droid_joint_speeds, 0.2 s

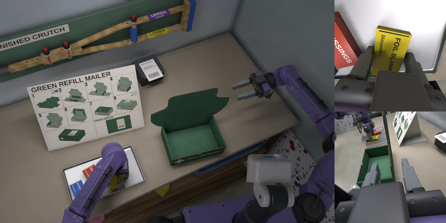R joints 96 53 87 73 14 -91 -57, 573 -169 1018, -9 96 -26, 100 9 0, 44. L joints 148 96 32 131 -56 -115 72, 367 358 823, 0 0 -100, -6 -100 0, 64. Torso joints 624. Base. Camera -110 333 2110, 50 -15 -85, -19 -98 7

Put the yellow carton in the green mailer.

[0.00, 0.00, 0.00, 0.00, 0.00, 0.00, 0.00, 0.53, 0.00, -0.01, 0.00, -0.01, 0.00, 0.01, 0.00, 0.35, 0.000, 0.000, 0.000, 0.00]
